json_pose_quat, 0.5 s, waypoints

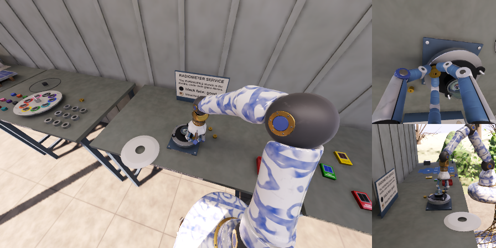R 432 248 86, 5 9 -99, 39 92 11, 16, tips 0 -14 145, 16 4 146, -14 11 146. Base. Head 17 48. Camera 15 173 673, 64 19 -74, 29 -96 0
{"arm": {"position": [0.432, 0.248, 0.086], "rotation": [0.018, 0.199, 0.979, 0.051], "gripper": 0.016, "thumb": [0.000, -0.014, 0.145], "index": [0.016, 0.004, 0.146], "middle": [-0.014, 0.011, 0.146]}, "base": [0.000, 0.000, 0.000], "head": [0.289, 0.839]}

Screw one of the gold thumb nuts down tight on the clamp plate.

{"arm": {"position": [0.434, 0.251, 0.088], "rotation": [-0.010, 0.630, 0.774, 0.057], "gripper": 0.015, "thumb": [0.000, 0.008, 0.131], "index": [-0.020, -0.002, 0.121], "middle": [0.014, -0.013, 0.123]}, "head": [0.287, 0.839]}
